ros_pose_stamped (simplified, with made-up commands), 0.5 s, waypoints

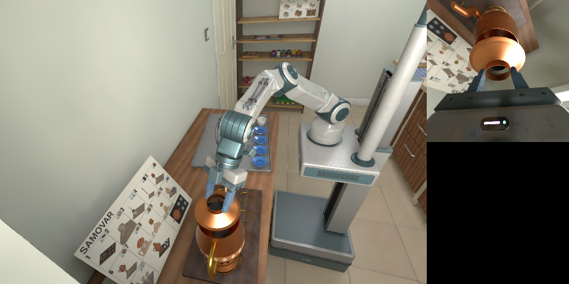R 436 622 336, 19 34 -92, -86 50 0, 57. Camera 304 965 827, 27 -75 -61, -96 -28 -8
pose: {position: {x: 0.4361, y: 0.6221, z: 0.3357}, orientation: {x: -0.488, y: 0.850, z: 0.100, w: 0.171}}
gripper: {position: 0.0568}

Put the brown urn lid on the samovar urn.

pose: {position: {x: 0.4352, y: 0.6221, z: 0.2936}, orientation: {x: -0.488, y: 0.850, z: 0.100, w: 0.171}}
gripper: {position: 0.0472}
